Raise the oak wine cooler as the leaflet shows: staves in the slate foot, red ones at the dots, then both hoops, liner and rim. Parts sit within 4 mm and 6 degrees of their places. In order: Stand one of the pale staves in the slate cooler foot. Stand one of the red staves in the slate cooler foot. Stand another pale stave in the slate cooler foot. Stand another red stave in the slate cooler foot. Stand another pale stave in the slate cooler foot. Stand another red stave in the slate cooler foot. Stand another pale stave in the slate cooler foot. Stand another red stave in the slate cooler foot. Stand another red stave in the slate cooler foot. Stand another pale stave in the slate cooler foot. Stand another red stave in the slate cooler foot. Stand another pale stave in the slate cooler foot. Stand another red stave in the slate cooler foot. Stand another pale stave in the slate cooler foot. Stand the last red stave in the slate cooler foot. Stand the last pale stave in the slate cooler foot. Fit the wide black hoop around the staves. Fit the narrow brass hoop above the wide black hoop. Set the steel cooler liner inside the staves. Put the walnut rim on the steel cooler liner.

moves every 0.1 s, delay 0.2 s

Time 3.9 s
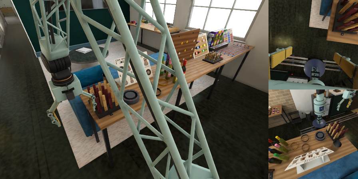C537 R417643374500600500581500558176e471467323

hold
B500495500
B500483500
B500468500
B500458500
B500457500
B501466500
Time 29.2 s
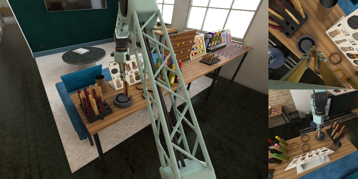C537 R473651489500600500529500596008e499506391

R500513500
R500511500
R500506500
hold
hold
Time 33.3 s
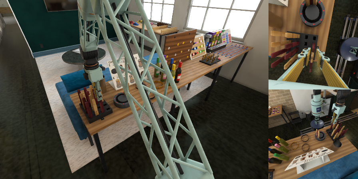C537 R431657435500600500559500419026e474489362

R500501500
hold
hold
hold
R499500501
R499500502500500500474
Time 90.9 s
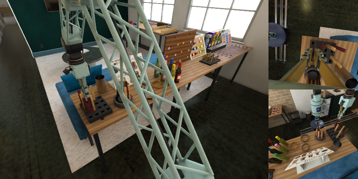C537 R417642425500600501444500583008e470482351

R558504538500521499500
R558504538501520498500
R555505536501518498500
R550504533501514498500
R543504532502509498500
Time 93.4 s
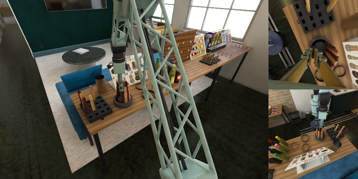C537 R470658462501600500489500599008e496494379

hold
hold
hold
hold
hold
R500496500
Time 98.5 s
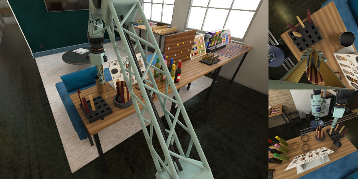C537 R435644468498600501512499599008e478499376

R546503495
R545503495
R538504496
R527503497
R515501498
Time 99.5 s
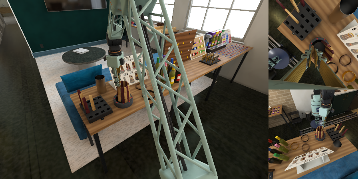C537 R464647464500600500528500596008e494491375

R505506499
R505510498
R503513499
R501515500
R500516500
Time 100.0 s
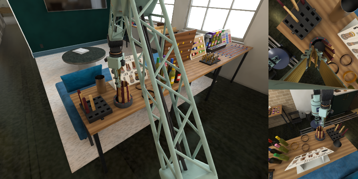C537 R466650464500600500528500596008e495492376

R500515500
R500513500
R500509500
R500504500
hold
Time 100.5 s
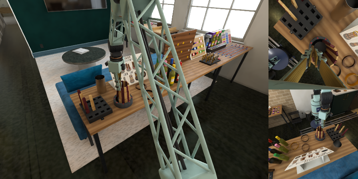C537 R466657464500600500528500596008e494495379

hold
R500500500500500500517
hold
hold
hold
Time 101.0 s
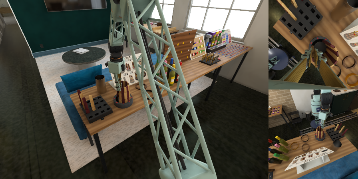C537 R466658464500600500528500596019e494496379

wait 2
R500496500
R500488500
R498477500
R495467500
R485468499500499500500
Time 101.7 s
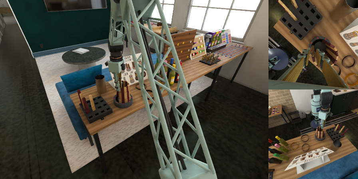C537 R466656464500600500528500596026e494495378

R472478497500496500500
R456492496499490499500
R443499495499483499500
R436501494500477500500
R434501494500474501500
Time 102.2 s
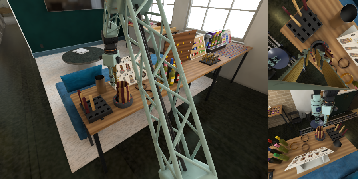C537 R455643463500600500522500597026e490491373

R433500495500474501500
R433501494500474501500
R434500494500473501500
R435501494500473502500
R437502495500476502500
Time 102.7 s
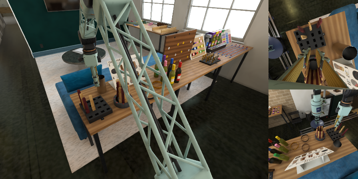C537 R421643460502600500478501598026e471499372

R442501495501481502500
R451505496501487502500
R463515497501493502500
R477526499
R489534500
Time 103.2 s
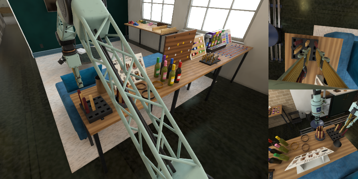C537 R390644457502600500443501582026e453510371

R498533500500500502500
R501525500
R501513500
hold
hold
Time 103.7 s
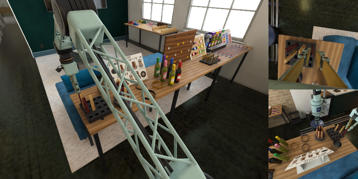C537 R384658457501600500441501581026e447518374

hold
hold
R500500500500500500474
R500500500
hold
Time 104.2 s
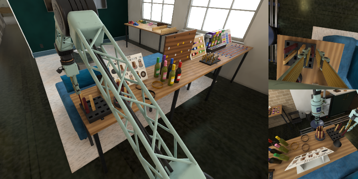C537 R384659457500600500441500581026e447518375

hold
hold
hold
R500496500
R500488500
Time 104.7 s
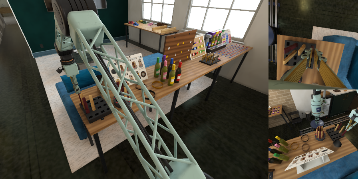C537 R384659457500600500441500581008e447518375

R500475500
R500463500
R505461501500501500500
R513469502500502500500
R525484505499509500500
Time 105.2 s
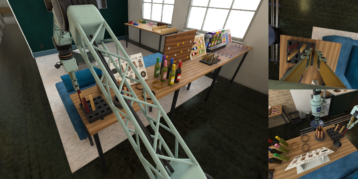C537 R384648457500600501441499581008e449514372

R537495506499519500500
R547502508499530500500
R553503509499538499500
R555503509499544499500
R556503509499546499500
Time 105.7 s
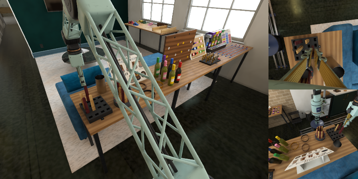C537 R401642460499600501471499596008e459505371

R555502508500544498500
R552503509500542498500
R547503508499535498500
R542502507499525499500
R540503506500514499500
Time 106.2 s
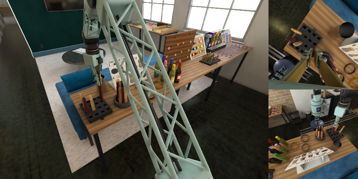C537 R429644464499600500548500588008e475498374

R543504505500506498500
R544503505
R542503505500500499500
R534503504
R523503502
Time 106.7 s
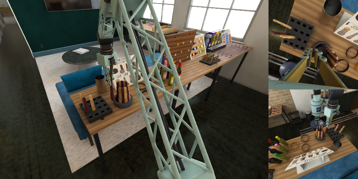C537 R452646467500600500563500578008e486495376

R513501502
hold
hold
hold
hold
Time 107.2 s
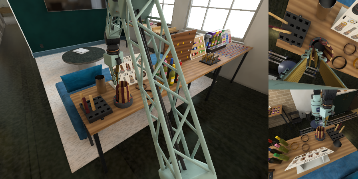C537 R460646468500600500563500578008e492494377

R502505498
R503510496
R503514497
R501514499
R500516500
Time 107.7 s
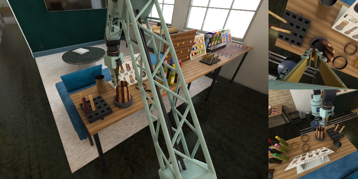C537 R461649467501600500563500578008e492494378

R499516500
R500514500
R500511500
R500506500
hold
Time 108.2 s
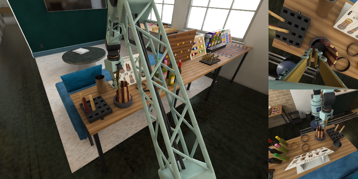C537 R461657467501600500563500578008e491498381

hold
R500501500500500500517
hold
hold
hold
hold
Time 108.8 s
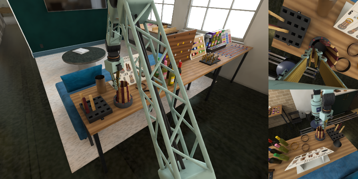C537 R461658467501600500563500578012e491498381

hold
R500496500
R500488500
R498476499
R495466497
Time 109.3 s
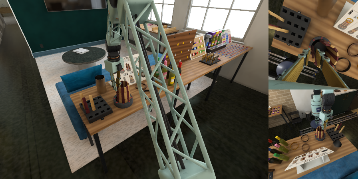C537 R461658467501600500563500578026e491498381

R489467493500497500500
R481478490500492500500
R472492486499482500500
R464499481499470500500
R458500477500460500500
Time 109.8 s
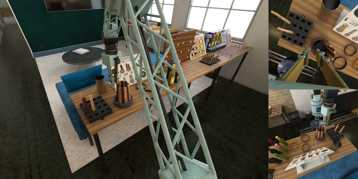C537 R457644465500600501559499581026e491491374

R454500475500455500500
R454500475500453500500
R455501476499454500500
R459500477499459501500
R463501480499466501500
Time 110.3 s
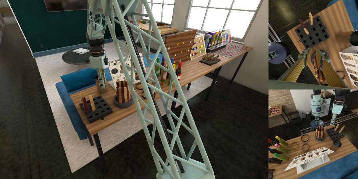C537 R435643453501600501493499600026e479490367

R470505483499476501500
R475512487499486501500
R483523491499494501500
R492533496
R498534499
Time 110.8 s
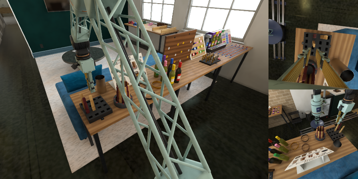C537 R416647443501600500441500581026e467493364

R500526500
R500512500
R500505500
hold
hold
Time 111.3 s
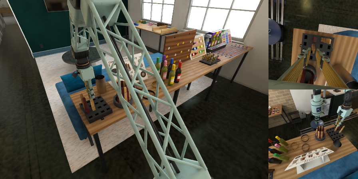C537 R415659442501600500441501581026e464498368

hold
R500500500500500500474
hold
hold
hold
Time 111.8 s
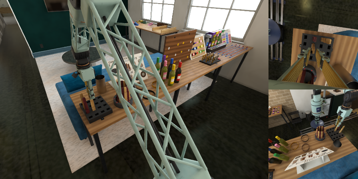C537 R415659442500600500441500581024e464498368

hold
hold
R500495500
R500487500
R500474500
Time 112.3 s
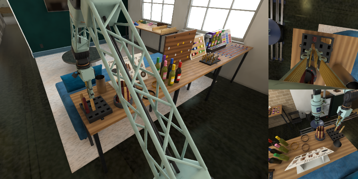C537 R415659442500600500441500581008e465498367

R500462500
R503461502500501500500
R508471506500503500500
R513487512499512500500
R517496515499525500500
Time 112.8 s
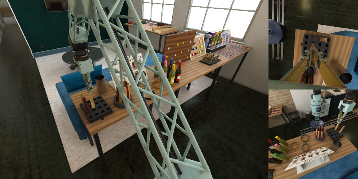C537 R416643444500600501443499582008e469490362

R519501517500536500500
R518502516500542500500
R518502515501545500500
R518502515501546499500
R518501515501546499500
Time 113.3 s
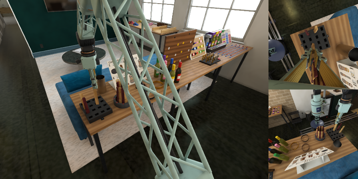C537 R425642451500600500494500600008e473491366

R517502516500545499500
R517502515500545500500
R517502515500546500500
R518501515501546500500
R517502515501546500500
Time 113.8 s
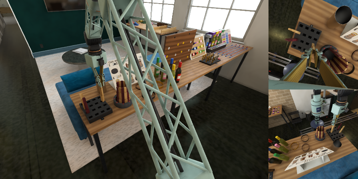C537 R434643458500600500570500572008e478493370

R517502515501545499500
R518502515500544499500
R517501515500540500500
R517501514501531500500
R518502514501520500500
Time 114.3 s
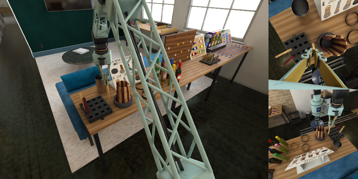C537 R443644466501600499600499498008e482496375

R523504516501510500500
R528506518
R525505515500501500500
R517504510
R508501505
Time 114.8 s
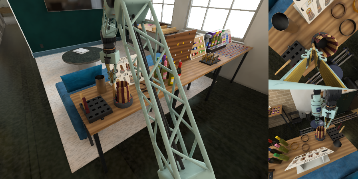C537 R455646475500600500596500472008e488498380

hold
hold
R500500499
R500501500
R500504503
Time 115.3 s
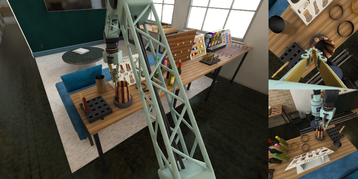C537 R458647476500600500596500472008e491499382

R500508505
R500513504
R500516502
R500517501
R500516500
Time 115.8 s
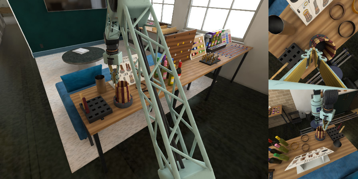C537 R458651478500600499596499472008e490502384

R500513500
R500511500
R500507499
hold
hold
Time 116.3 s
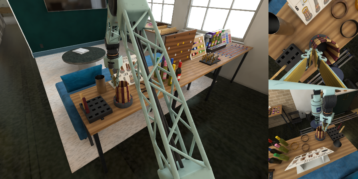C537 R458658478500600500596500472009e489505387

hold
R500501500500500500517
R500501500
hold
hold
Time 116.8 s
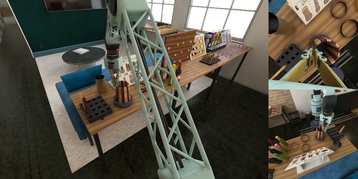C537 R458658478500600500596500472012e489505387

hold
hold
R500499500
R500492500
R500483500
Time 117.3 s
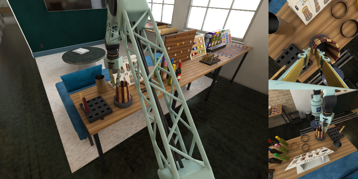C537 R458658478500600500596500472026e489505387

R498471498
R495465496
R489470492499497500500
R484484487499492500500
R478495483499480500500
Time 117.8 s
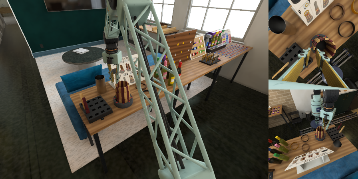C537 R456645476500600500596500473026e490499381

R474498478500469500500
R472500478500461500500
R472500478500457500500
R473500478499455500500
R473500478499454500500
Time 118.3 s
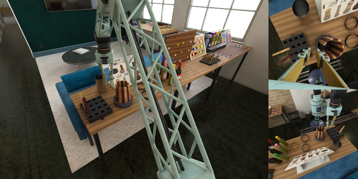C537 R444643467500600501598500521026e485495376

R473500478499454500500
R473500478499455500500
R473500478499455500500
R473500478500454501500
R473500478500454501500
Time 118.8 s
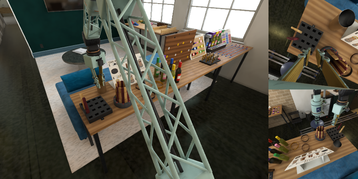C537 R428643454501600500543499590026e475493368

R474499478499455500500
R473500479499456500500
R473500478499458500500
R475500479499465501500
R476503481499474501500
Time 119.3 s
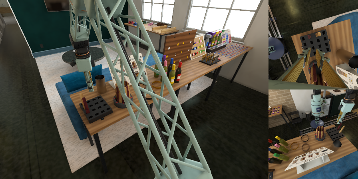C537 R416643444501600501471500596026e469491363

R480510485499485501500
R484519487500493501500
R491530492
R497534496
R499528500
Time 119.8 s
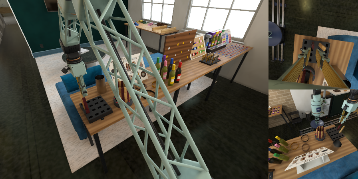C537 R405649435500600501441500581026e462492359

R500518500
R500507500
R500503500
hold
hold
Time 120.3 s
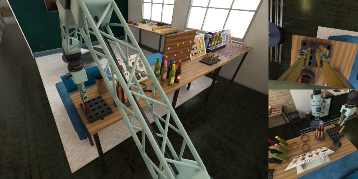C537 R405659435500600500441499581026e459498363

R500500500500500500474
hold
hold
hold
hold
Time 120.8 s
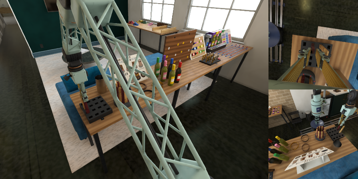C537 R405659435500600501441499581013e459498363

hold
R500499500
R500491500
R500481500
R500467500
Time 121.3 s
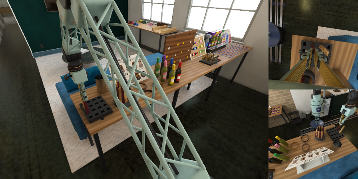C537 R405659435500600500441499581008e459498363

R502459501
R508465504499502499500
R514478509499507499500
R522493515499518500500
R529500518499530500500
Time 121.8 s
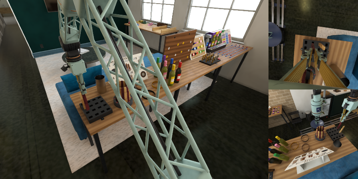C537 R408642437500600501444499583008e465490358

R531503519500540500500
R531503518500545499500
R531502518501547499500
R530502518501547499500
R530502518500547499500
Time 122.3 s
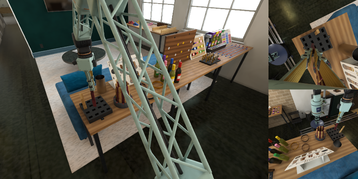C537 R422642445500600500503500600008e471490363

R530502518500548499500
R530502519500548499500
R530502518501547499500
R530502518501544499500
R528502517501540500500
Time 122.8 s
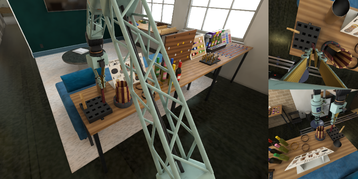C537 R437644455500600499578500562008e479491368

R526502517500530500500
R523502516500519499500
R524504520500510499500
R525505524
R521505522501500500500
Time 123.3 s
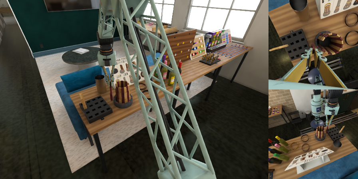C537 R451645463500600499599500512008e487492374

R513504515
R506501507
hold
hold
hold
